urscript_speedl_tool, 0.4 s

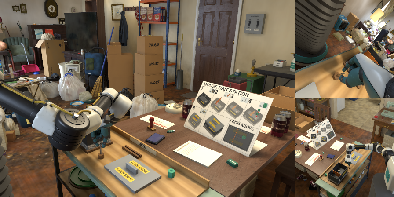R -206 521 909, 0 100 0, -95 0 31, 5, tips 15 33 125, 16 61 126, 6 43 74, -10 40 66, -21 39 60. Base. Camera 600, 0 32 95, 100 -1 0

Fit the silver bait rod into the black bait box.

speedl(in_tool([0.000, 0.000, 0.003, 0.00, 0.00, 0.00]), a=5)
rq_move(254)
set_thumb([0.000, 0.012, 0.000])
set_index([0.003, -0.013, 0.001])
set_middle([0.000, 0.000, 0.000])
set_ring([0.000, 0.000, 0.000])
set_little([0.000, 0.000, 0.000])
set_base([0.000, 0.000, 0.000])
